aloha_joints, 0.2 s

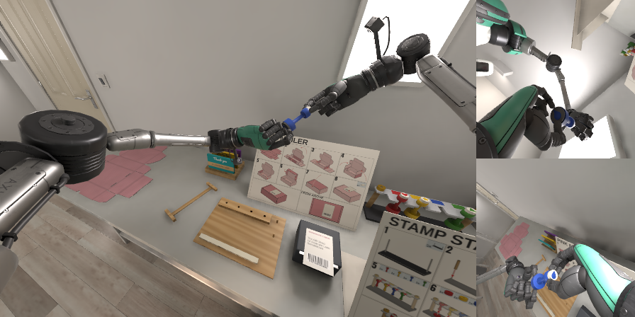R joints 89 32 -53 56 105 -86 42, 601 -120 412, -42 75 -50, 88 21 -42, 14, tips 16 30 124, 24 59 125, 7 60 125, -10 43 56, -22 42 51. L joints 100 25 -120 69 -134 -73 134, 560 -58 378, 46 -80 40, 87 48 -3, 17, tips 17 -24 106, 17 -68 107, 6 -44 67, -10 -41 60, -21 -40 54. Torso joints 298. Base. Head 9 31. Camera 121 13 570, 80 13 -58, 15 -99 -1
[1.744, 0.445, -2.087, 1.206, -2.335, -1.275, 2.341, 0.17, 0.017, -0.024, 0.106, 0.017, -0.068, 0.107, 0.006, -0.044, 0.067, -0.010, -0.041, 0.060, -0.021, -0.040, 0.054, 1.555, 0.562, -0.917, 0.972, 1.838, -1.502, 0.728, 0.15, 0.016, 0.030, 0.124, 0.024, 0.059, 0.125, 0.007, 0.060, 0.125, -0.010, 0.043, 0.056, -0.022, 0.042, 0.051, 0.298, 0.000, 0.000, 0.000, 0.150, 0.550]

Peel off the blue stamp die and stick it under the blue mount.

[1.744, 0.438, -2.084, 1.200, -2.331, -1.274, 2.342, 0.14, 0.017, -0.026, 0.106, 0.018, -0.063, 0.106, 0.006, -0.044, 0.068, -0.010, -0.041, 0.059, -0.021, -0.040, 0.054, 1.550, 0.563, -0.918, 0.983, 1.840, -1.499, 0.732, 0.00, 0.015, 0.049, 0.117, 0.023, 0.055, 0.124, 0.005, 0.045, 0.118, -0.010, 0.043, 0.056, -0.021, 0.041, 0.051, 0.298, 0.000, 0.000, 0.000, 0.148, 0.550]
